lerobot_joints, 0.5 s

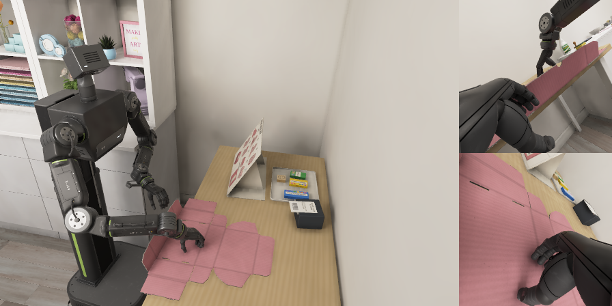R joints 31 31 -36 78 62 -59 -40, 558 -176 15, 5 -3 -100, 56 83 0, 45, tips 12 10 105, 18 68 105, 3 68 105, -10 68 102, -23 70 92. L joints -1 33 -66 120 -48 -44 81, 328 -16 31, 40 -38 -83, -82 26 -51, 50, tips 13 -8 104, 17 -71 105, 3 -71 105, -10 -71 102, -23 -72 92. Torso joints 771. Base. Camera 945 -1017 979, -24 83 -50, 96 29 3
{"right_j1.pos": 31.0, "right_j2.pos": 30.9, "right_j3.pos": -35.7, "right_j4.pos": 78.2, "right_j5.pos": 61.7, "right_j6.pos": -58.5, "right_j7.pos": -40.2, "right_grip.pos": 56, "right_thumb_x.pos": 11.8, "right_thumb_y.pos": 10.3, "right_thumb_z.pos": 104.5, "right_index_x.pos": 17.7, "right_index_y.pos": 67.8, "right_index_z.pos": 105.2, "right_middle_x.pos": 3.5, "right_middle_y.pos": 68.4, "right_middle_z.pos": 105.3, "right_ring_x.pos": -10.4, "right_ring_y.pos": 68.5, "right_ring_z.pos": 102.3, "right_little_x.pos": -22.9, "right_little_y.pos": 70.3, "right_little_z.pos": 92.0, "left_j1.pos": -1.3, "left_j2.pos": 33.0, "left_j3.pos": -65.8, "left_j4.pos": 120.3, "left_j5.pos": -48.0, "left_j6.pos": -44.1, "left_j7.pos": 80.6, "left_grip.pos": 62, "left_thumb_x.pos": 12.7, "left_thumb_y.pos": -8.1, "left_thumb_z.pos": 104.2, "left_index_x.pos": 17.5, "left_index_y.pos": -70.6, "left_index_z.pos": 105.4, "left_middle_x.pos": 3.5, "left_middle_y.pos": -71.0, "left_middle_z.pos": 105.3, "left_ring_x.pos": -10.4, "left_ring_y.pos": -71.4, "left_ring_z.pos": 102.2, "left_little_x.pos": -23.0, "left_little_y.pos": -72.5, "left_little_z.pos": 91.9, "t1.pos": 771.3, "forward.pos": 0.0, "left.pos": 0.0, "turn_left.pos": 0.0}

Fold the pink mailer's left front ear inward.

{"right_j1.pos": 30.9, "right_j2.pos": 30.6, "right_j3.pos": -36.0, "right_j4.pos": 76.9, "right_j5.pos": 61.5, "right_j6.pos": -58.1, "right_j7.pos": -40.9, "right_grip.pos": 58, "right_thumb_x.pos": 13.3, "right_thumb_y.pos": 9.3, "right_thumb_z.pos": 104.5, "right_index_x.pos": 18.2, "right_index_y.pos": 68.1, "right_index_z.pos": 105.6, "right_middle_x.pos": 3.5, "right_middle_y.pos": 68.4, "right_middle_z.pos": 105.3, "right_ring_x.pos": -10.4, "right_ring_y.pos": 68.3, "right_ring_z.pos": 102.2, "right_little_x.pos": -22.9, "right_little_y.pos": 70.4, "right_little_z.pos": 91.9, "left_j1.pos": 11.2, "left_j2.pos": 37.9, "left_j3.pos": -65.1, "left_j4.pos": 113.2, "left_j5.pos": -30.7, "left_j6.pos": -35.3, "left_j7.pos": 82.0, "left_grip.pos": 62, "left_thumb_x.pos": 12.6, "left_thumb_y.pos": -8.2, "left_thumb_z.pos": 104.1, "left_index_x.pos": 17.5, "left_index_y.pos": -70.4, "left_index_z.pos": 105.4, "left_middle_x.pos": 3.4, "left_middle_y.pos": -71.7, "left_middle_z.pos": 105.3, "left_ring_x.pos": -10.4, "left_ring_y.pos": -71.0, "left_ring_z.pos": 102.2, "left_little_x.pos": -23.2, "left_little_y.pos": -73.0, "left_little_z.pos": 92.0, "t1.pos": 770.3, "forward.pos": -0.1, "left.pos": 0.0, "turn_left.pos": 0.0}
